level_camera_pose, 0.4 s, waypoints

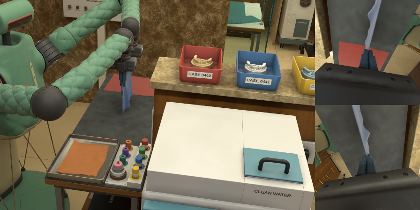R -118 840 1684, 0 100 0, 99 0 -16, 2. L -95 839 1837, 0 100 0, -99 0 16, 2. Base. Camera 998, 2 49 87, 100 -4 0
R470710671500600500599500484002 L476710709500600500401500516002 B500500500

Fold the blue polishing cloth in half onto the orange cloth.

R468703663500600500598500483000 L474702702500600500402500518000
